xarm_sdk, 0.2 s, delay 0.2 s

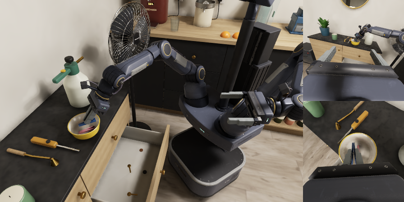R 751 -75 532, 64 -1 -77, -1 -100 0, 11. L 336 266 679, 82 -57 -7, -56 -82 5, 110. Camera 797 553 1110, -38 -66 -64, -87 50 0
right.set_servo_cartesian([751.4, -74.9, 531.7, -179.9, -40.1, -0.8])
right.set_gripper_position(87)
left.set_servo_cartesian([336.2, 265.9, 678.6, 142.5, -84.9, 3.1])
left.set_gripper_position(850)

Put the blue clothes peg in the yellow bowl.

right.set_servo_cartesian([764.5, -75.1, 488.9, -180.0, -40.3, -1.0])
right.set_gripper_position(1)
left.set_servo_cartesian([336.4, 266.0, 678.5, 142.7, -85.0, 2.8])
